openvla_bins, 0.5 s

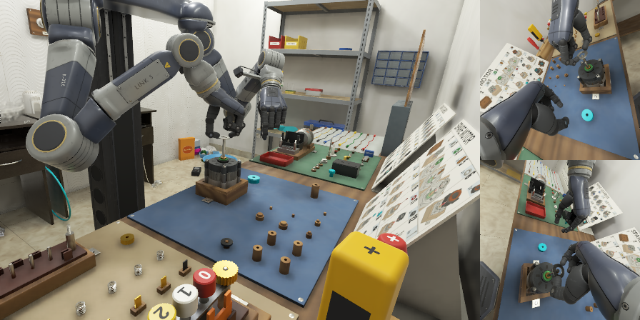R -40 -53 713, -8 93 35, 89 -9 45, 14, tips 17 26 107, 17 66 109, 6 44 66, -10 41 59, -21 41 53. L 72 -79 819, -7 95 32, -4 -32 95, 12, tips 15 -28 124, 15 -66 125, 7 -43 74, -10 -40 66, -21 -39 59. Base. Camera 332, 6 -95 -32

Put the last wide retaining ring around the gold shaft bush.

128 139 132 128 128 128 0 128 128 128 128 128 128 128 128 128 128 128 128 128 128 128 128 128 128 128 128 128 33 128 128 128 128 128 128 128 128 128 128 128 128 128 128 128 128 128 128
